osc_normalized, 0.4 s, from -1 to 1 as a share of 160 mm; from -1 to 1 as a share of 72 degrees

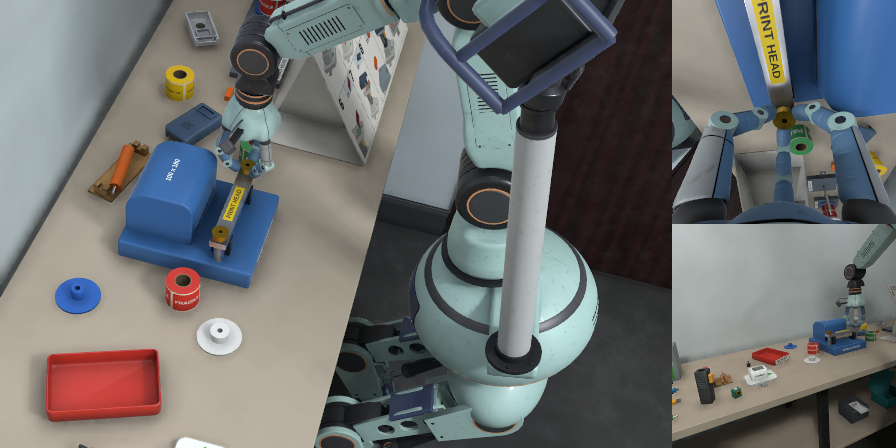R 367 -6 110, -1 -1 -100, 73 -68 0, 21, tips 0 -18 145, 16 10 145, -16 9 146. Camera 182 1252 1354, 1 -68 -73, -98 -16 13

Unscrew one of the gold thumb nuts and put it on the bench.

[-0.002, 0.002, 0.001, 0.002, 0.001, 0.710, 0.92, 0.000, 0.000, 0.000, 0.000, 0.000, 0.000, 0.000, 0.000, 0.000]
